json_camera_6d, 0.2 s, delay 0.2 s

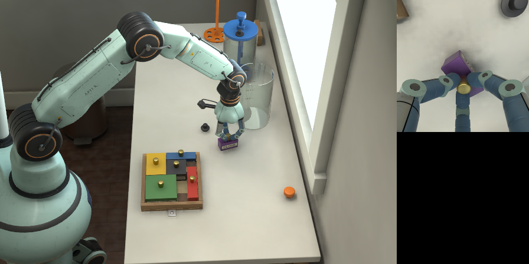R 97 11 1867, 0 72 69, 70 -49 52, 11, tips 0 -12 146, 12 7 146, -12 7 146. Base. Camera 1350, 0 -72 -69
{"arm": {"position": [0.097, 0.011, 1.867], "rotation": [-0.713, -0.484, 0.507, 0.701, -0.493, 0.516], "gripper": 0.011, "thumb": [0.000, -0.012, 0.146], "index": [0.012, 0.007, 0.146], "middle": [-0.012, 0.007, 0.146]}, "base": [0.000, 0.000, 0.000]}

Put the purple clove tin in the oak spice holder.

{"arm": {"position": [0.083, -0.009, 1.823], "rotation": [-0.794, -0.419, 0.440, 0.608, -0.547, 0.576], "gripper": 0.009, "thumb": [0.000, 0.008, 0.134], "index": [-0.014, -0.008, 0.127], "middle": [0.012, -0.007, 0.128]}, "base": [0.000, 0.000, 0.000]}
